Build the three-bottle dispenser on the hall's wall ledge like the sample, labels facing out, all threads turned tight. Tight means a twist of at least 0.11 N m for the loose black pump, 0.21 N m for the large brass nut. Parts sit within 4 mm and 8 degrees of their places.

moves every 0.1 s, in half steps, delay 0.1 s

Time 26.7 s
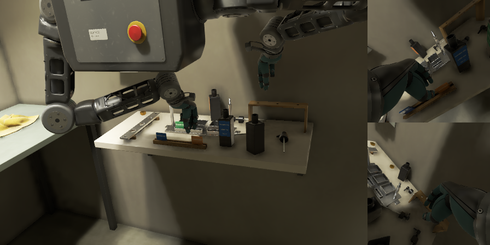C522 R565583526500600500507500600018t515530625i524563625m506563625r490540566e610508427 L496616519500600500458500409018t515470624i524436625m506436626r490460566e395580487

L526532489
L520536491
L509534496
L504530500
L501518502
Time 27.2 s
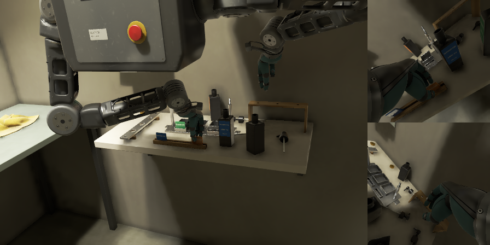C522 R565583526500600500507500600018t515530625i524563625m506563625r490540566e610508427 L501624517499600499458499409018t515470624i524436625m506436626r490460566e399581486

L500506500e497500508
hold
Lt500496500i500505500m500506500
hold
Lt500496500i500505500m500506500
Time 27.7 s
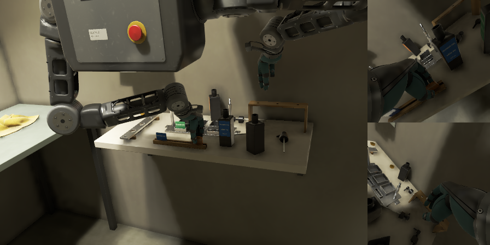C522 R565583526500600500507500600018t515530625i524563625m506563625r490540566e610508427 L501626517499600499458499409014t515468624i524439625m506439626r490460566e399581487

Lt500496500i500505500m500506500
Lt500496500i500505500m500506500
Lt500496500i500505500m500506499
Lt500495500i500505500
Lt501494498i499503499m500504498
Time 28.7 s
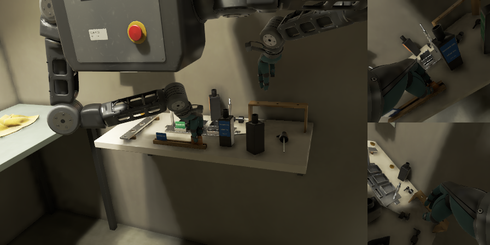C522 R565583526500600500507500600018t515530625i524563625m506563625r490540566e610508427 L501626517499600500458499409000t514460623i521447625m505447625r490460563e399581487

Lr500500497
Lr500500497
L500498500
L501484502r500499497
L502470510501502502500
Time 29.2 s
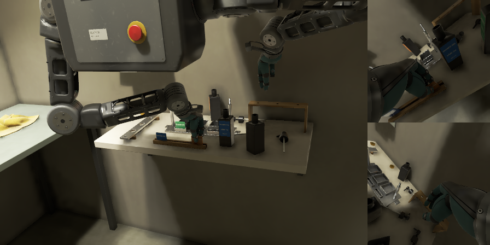C522 R565583526500600500507500600018t515530625i524563625m506563625r490540566e610508427 L501626517499600500458499409000t516460624i526448625m506447625r490460559e399581487

L503468536502500505500
L505472566504500509500r500499499
L507476585505500511500
L507480591506498513500
L507484585506498513500e533500551
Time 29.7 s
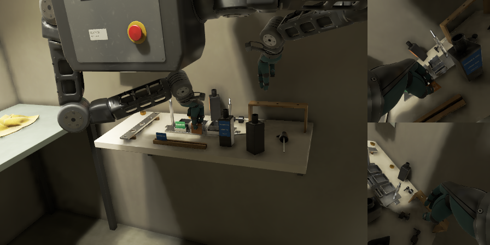C522 R565583526500600500507500600018t515530625i524563625m506563625r490540566e610508427 L502619530494600502458499409000t515460624i526448625m506447625r490458556e404582492

L504490575505500511500
L501506552503500507500
L502518525
L501514508
L501504502502500499500
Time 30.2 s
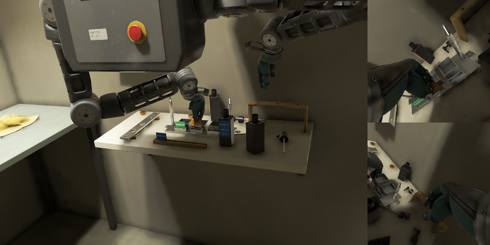C522 R565583526500600500507500600018t515530625i524563625m506563625r490540566e610508427 L503618546485599505459499409000t515460624i526448625m506447625r490458556e410582502

hold
Li494515493r500499500
hold
hold
hold
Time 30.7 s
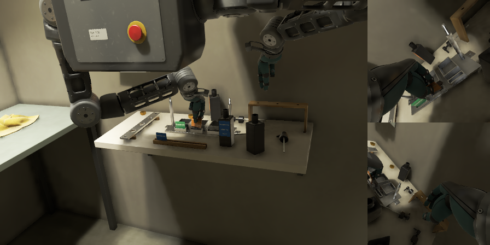C522 R565583526500600500507500600018t515530625i524563625m506563625r490540566e610508427 L503619546486599506459499409000t515461624i527449624m506447625r490457556e410582501

L500502500502500499500
L499506498504500498500
L498508496504498500500
L499508498
L501506502502500499500t505469484i492514493
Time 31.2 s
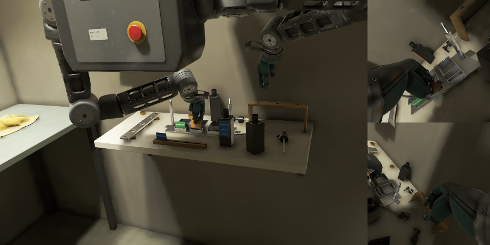C522 R565583526500600500507500600018t515530625i524563625m506563625r490540566e610508427 L502620546486599508460502409000t515461624i527450624m506447625r490457556e410582501

L502502504
L503500503
L507500501
L508502499
L504504498
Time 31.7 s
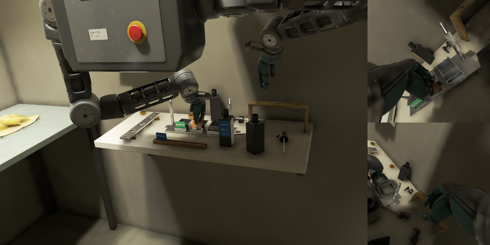C522 R565583526500600500507500600018t515530625i524563625m506563625r490540566e610508427 L503621547486599509459502409000t515461624i527450624m506447625r490457556e410582501

L500506500497500497500t506469484i492515492
L496508502494500492500
L494508501492500486500
L492510501491500484500t508469484i496515492
L492512501490500487500
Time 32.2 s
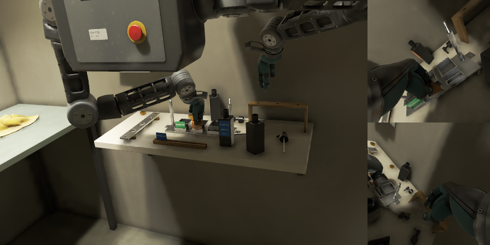C522 R565583526500600500507500600018t515530625i524563625m506563625r490540566e610508427 L503622547493600504460501409000t514460623i523448625m506447626r490457556e408582500

L494514501492500491500t508470485i498514493m499518489
L494514501494500496500i502514494m499517490
L496512502
L500508500
L500504500t504470485i498515493
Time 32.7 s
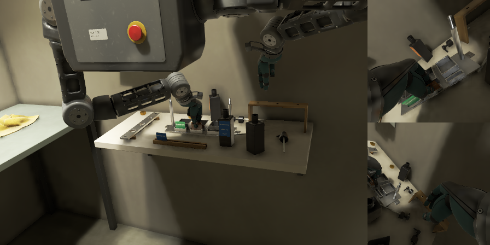C522 R565583526500600500507500600018t515530625i524563625m506563625r490540566e610508427 L502625547498600499459498409000t516460623i522447625m507448625r490457556e404582500

L500502500498498501500
hold
Lt504470485i503514494
L498502501500500500500
L500502500
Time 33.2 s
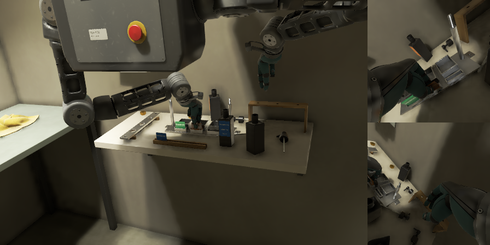C522 R565583526500600500507500600018t515530625i524563625m506563625r490540566e610508427 L502625547498600498460498408000t515461624i519448625m506448625r490457556e405582500

hold
Lt501483494i496507497m499508496
Lt500499500i498500500m500501500
Lt500502500i500498500m500498500
Lt500503500i500495500m500496500
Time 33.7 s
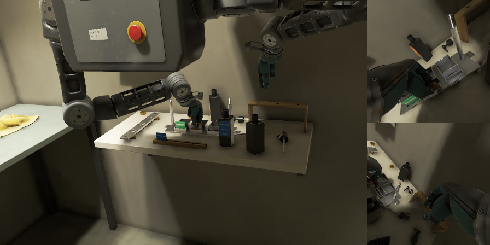C522 R565583526500600500507500600018t515530625i524563625m506563625r490540566e610508427 L502625547498600498460498408000t516463624i525448625m507448625r490457556e405582500

Lt500506499i501490500m500490499r500501502
Lt500506499i499492500m500488500r500501505
Lt499504500i499494501m500487502r500501505
Lt499500501i499495502m500488503r500501506
Li499495502m500488504r500501505
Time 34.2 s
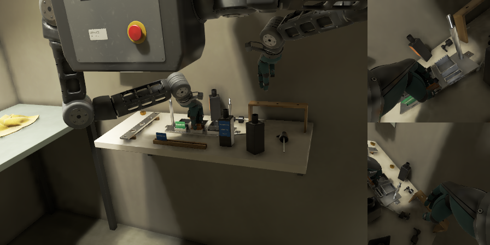C522 R565583526500600500507500600018t515530625i524563625m506563625r490540566e610508427 L502625546498600498460497408013t515470624i524441624m506442622r490458561e405582500

Li499495501m500488504r500501504
Li500494502r500501502
Lm500488505
Li501494501m500488505
Li501494501m500487506
Re498508496 Li501494501
Li501493502m501486506
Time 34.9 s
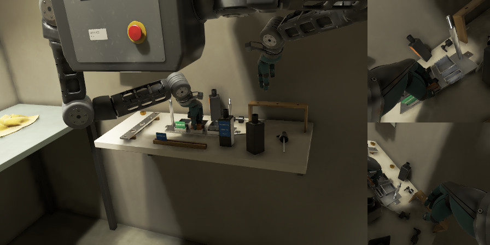C522 R565583526500600500507500600018t515530625i524563625m506563625r490540566e610508427 L502625546498600498460498408013t515468625i523440625m506440623r490460566e405582499

Re497516493 Li501493501
Li501493501
Re497516493 Lm501485505
hold
Re497516493 Li502493502
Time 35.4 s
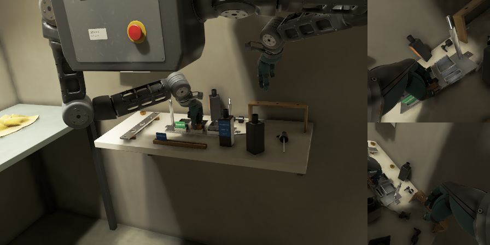C522 R565583526500600500507500600018t515530625i524563625m506563625r490540566e609511425 L502625546498600498460498408014t515468625i523439625m506440625r490460566e405581499

Lm501484505
Re497516493
Re495520493 Li502492502
hold
Lm501483506
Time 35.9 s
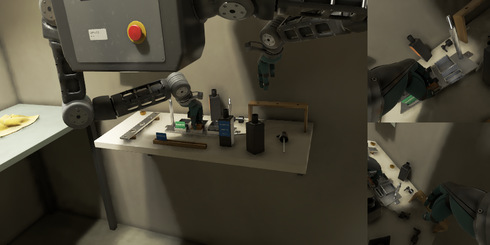C522 R565583526500600500507500600018t515530625i524563625m506563625r490540566e608515424 L502625546498600498460498408014t515468625i524439625m506440625r490460566e405582499

Li501492502
hold
Lm501483505
Lm501482505
R493500503 L500496511
R476504504500502500500 L499478513
R471506504 L489458529499504498500t500511500i501481500m501472502
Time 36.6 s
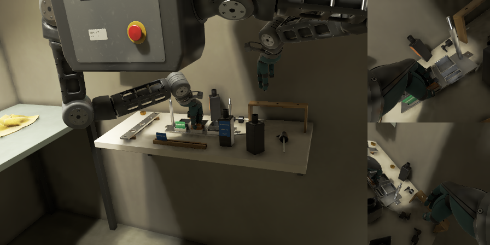C522 R564583526500600500507500600018t515530625i524563625m506563625r490540566e608516424 L502624546498600498460497408016t515468625i524437626m506438626r490460566e404582499

L473444547501510497500t500522499i500472497m500466497
L457440556500514500500t500521500i499483498m499486496e459484546
L450442561500514500500i499494499m499502497e453478553
L446440565502514499500i499503500m500509499
L441440559500516500500m500507500
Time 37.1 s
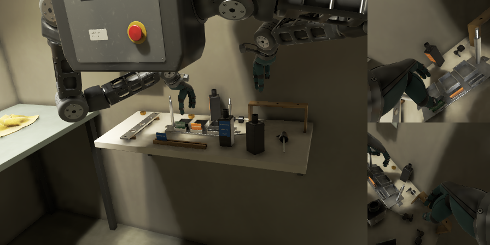C522 R560584526500600500508500600018t515530625i524563625m506563625r490540566e608518426 L492609560499600499451498413064t515491625i524412625m506410626r490460566e397579508

L435440550500516500500m500503500
L429440542500516500500
L423442529500516500500
L419442520502516499500
L419444514502514499500
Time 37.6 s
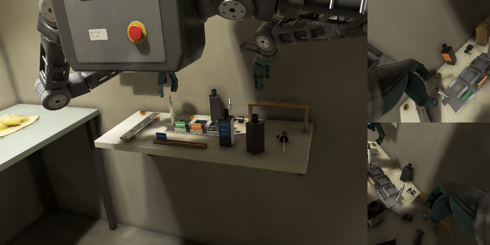C522 R560584526500600500508500600018t515530625i524563625m506563625r490540566e608518426 L475595571499600499440499420062t515491625i523414625m506414625r490460566e380569517

L423446510500514500500
L438462508500512500500
L457486506500508500500
L477502502
R500500500
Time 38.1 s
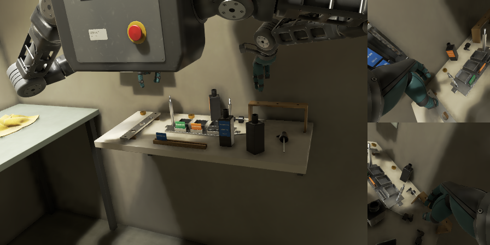C522 R560584526500600500508500600018t515530625i524563625m506563625r490540566e608518426 L457584574500600500431500428062t515491625i523414625m506414625r490460566e361555517

hold
hold
hold
Re495516493
hold
Re492524492
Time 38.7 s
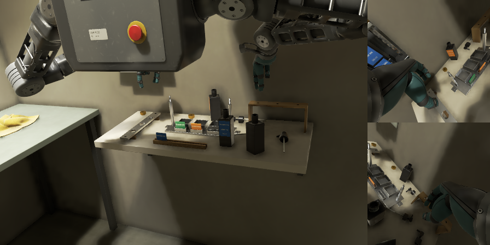C522 R560584526500600500508500600018t515530625i524563625m506563625r490540566e608520426 L456584574500600500431500428062t515491625i523414625m506414625r490460566e360554516

Re490526493
Re490528491
Re490526491
Re489528490
hold
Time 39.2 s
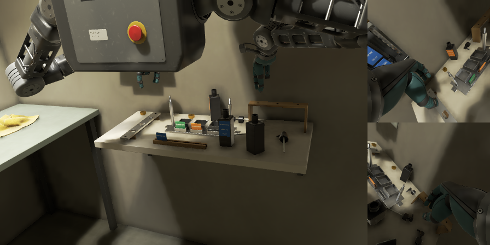C522 R560584526500600500508500600018t515530625i524563625m506563625r490540566e605526423 L456584574500600500431500428062t515491625i523414625m506414625r490460566e360555516

hold
hold
R463510510499504498500
R425518518500508500500
R401522519502510499500
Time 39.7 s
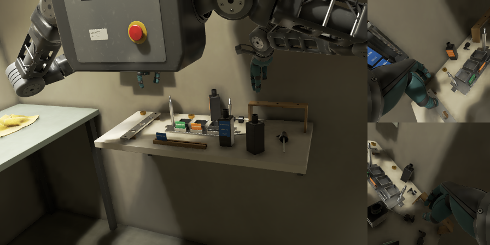C522 R556585528500600500510500599018t515530625i524563625m506563625r490540566e603532424 L457584573500600500431500428062t515491625i523414625m506414625r490460566e360554516

R399522514502512499500
R396522506500512500500 L500500500
R396522498500510500500
R399522494500510500500
R400524496500510500500
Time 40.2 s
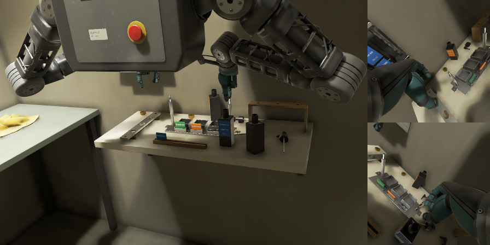C522 R528591530500600501520499598018t515530625i524563625m506563625r490540566e589557439 L456584574500600500431500428062t515491625i523414625m506414625r490460566e360554516

R399524503500510500500e423558549
R399522505500510500500e421550550
R400522507502510499500e417544545
R400522507502510499500e413538540
R400522507501510502500e412532539
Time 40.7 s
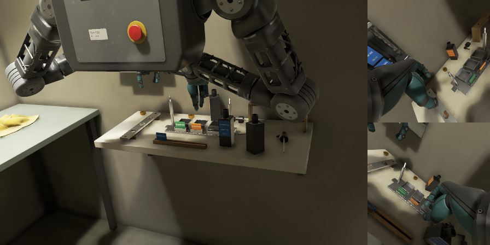C522 R501597530501600501530499595018t515530625i524563625m506563625r490540566e567572452 L456584574500600500431500428062t515491625i523414625m506414625r490460566e360554516

R400524507501510502500e411526535
R402524506500510500500e411520530
R407526506500508500500e415512526
R425538504500506500500e437508515
R451548502500504500500
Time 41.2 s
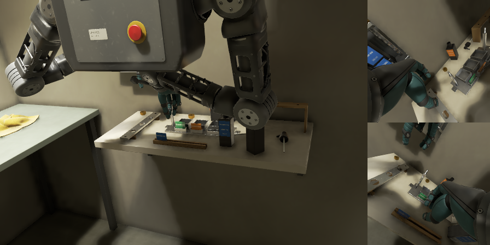C522 R475604532500600501538499592018t515530625i524563625m506563625r490540566e543579461 L456584574500600500431500428062t515491625i523414625m506414625r490460566e360554516

R477546502501502502500
R493538499
R502522499
R502508499
hold
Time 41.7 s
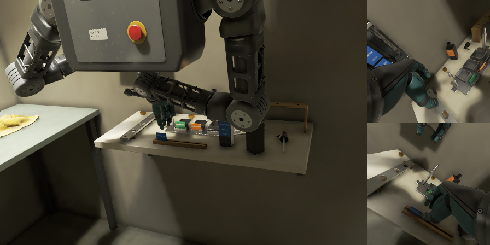C522 R470613532500600501540499592018t515530625i524563625m506563625r490540566e538580460 L456584574500600500431500428062t515491625i523414625m506414625r490460566e360554516

hold
hold
R488512507
R476524510
R476532510
R484536507498498501500
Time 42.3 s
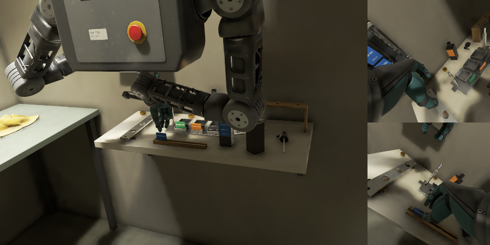C522 R467617534500600501540499592018t515530625i524563625m506563625r490540566e536580461 L456584574500600500431500428062t515491625i523414625m506414625r490460566e360554516

R493536503
R497530499
R499516498
R500506500
hold
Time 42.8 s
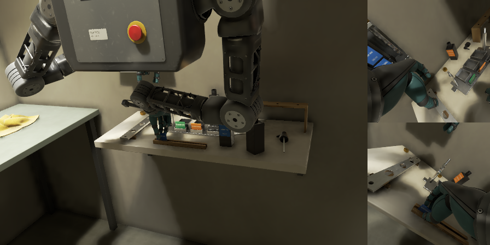C522 R466624534500600500539500592018t515530625i524563625m506563625r490540566e534580460 L456584574500600500431500428062t515491625i523414625m506414625r490460566e360554516

Rt500506500i500495500m500496500
hold
Rt500506500i500495500m500495500
Rt500506500i500495500m500495500
Rt500505500i500495500m500495500
Rt500505500i500494500m500495500
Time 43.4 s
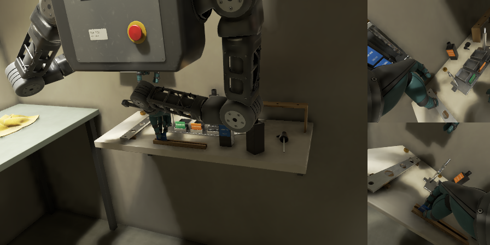C522 R466624535499600501539500592005t515537625i524557626m506558625r490540566e533580460 L456584574500600500431500428062t515491625i523414625m506414625r490460566e360554516

Rt500502500i500497500m500495500
Rt501514495i498494497m500495497r500500499
Rt503527488i497489495m499491494r500500497
Rt505536481i496484492m499487491
Rt504533482m499485491r500500497
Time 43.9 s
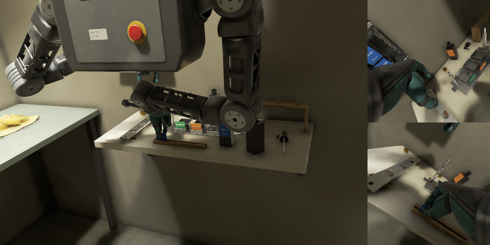C522 R466624535499600501539500592000t515541625i524554626m506555625r490540565e534580460 L456584574500600500431500428062t515491625i523414625m506414625r490460566e360554516

Ri495483492r500500497
Rt504532483
Ri497482492r500500497
hold
R504490498i503481491m501485492r500501497e507498506
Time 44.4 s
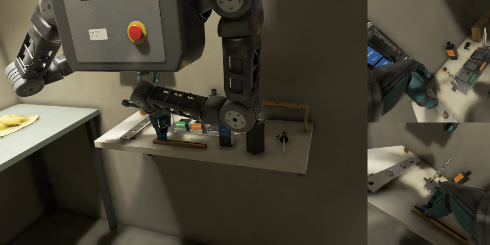C522 R466624535499600501539500592000t513542624i516555625m504554624r490540561e534580460 L456584574500600500431500428062t515491625i523414625m506414625r490460566e360554516

R507472501
R528464505499500498500
R563468509498502495500t503532483i497483492r500501498
R591472513496502491500
R598474514496500491500e567488499
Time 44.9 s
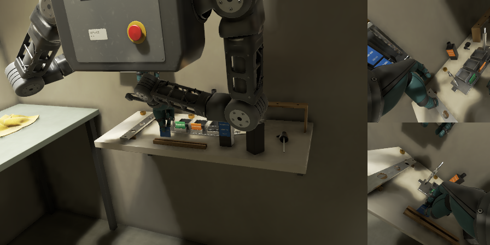C522 R472618535501600500539500592000t516542624i522554625m506555625r490541557e539579461 L456584574500600500431500428062t515491625i523414625m506414625r490460566e360554516

R599476516496500491500i501481491r500501499e569486498
R601476517496502491500e566484495
R600478513496502491500e564482492
R600478513496502491500e563480490
R591492513497500493500t501532483i499482492e555480487
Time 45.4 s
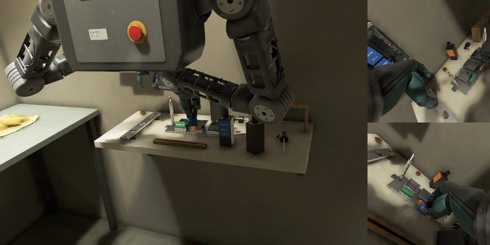C522 R500611539509600496540500592000t516542624i521555625m506554624r490543555e556575460 L456584574500600500431500428062t515491625i523414625m506414625r490460566e360554516

R573514512498500495500e542486486
R546532506e525492487
R521540502499500498500
R504532500501500497500
hold
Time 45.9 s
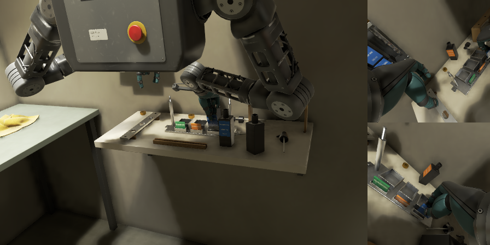C522 R516615541513599494540500592000t515542624i521555625m506554624r490543555e566572456 L456584574500600500431500428062t515491625i523414625m506414625r490460566e360554516

hold
R500500500
hold
hold
Rt500532484
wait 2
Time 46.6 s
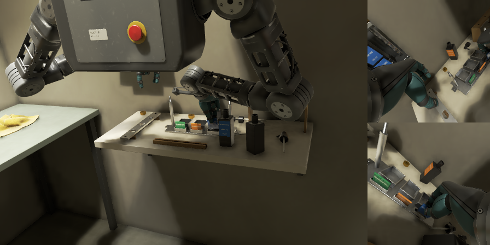C522 R516617541514599495540499592000t515542624i521555625m506554625r490543555e565573456 L456584574500600500431500428062t515491625i523414625m506414625r490460566e360554516

R500500500500496500500
R500500500500490500500
R501500502501486502500
R501500502501484502500
R500500500500486500500
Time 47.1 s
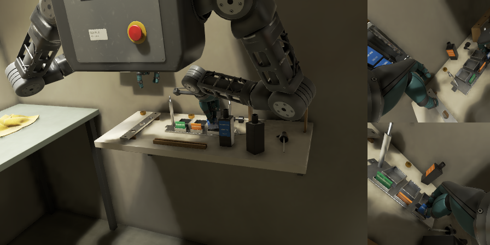C522 R516617541514599496535499594000t515542624i521555625m506554625r490543555e567572455 L456584574500600500431500428062t515491625i523414625m506414625r490460566e360554516

R500500500500490500500t499532483
R500500500500494500500
hold
hold
hold
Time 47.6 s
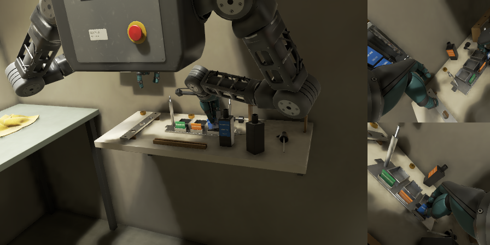C522 R516617542515599497527499596000t515542624i521555625m506554625r490543555e569571455 L456584574500600500431500428062t515491625i523414625m506414625r490460566e360554516

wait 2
R497504499503502501500
R497508499503504501500
R498508501
R502504504
R502502505
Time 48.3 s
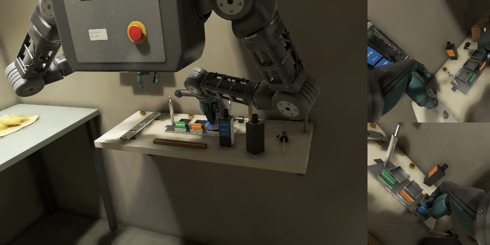C522 R516618542514599498528498596000t515542624i521555625m506554625r490543555e569571454 L456584574500600500431500428062t515491625i523414625m506414625r490460566e360554516

R501502506
R496500506
R495502504t498531483
R496504502
R500508500502500504500
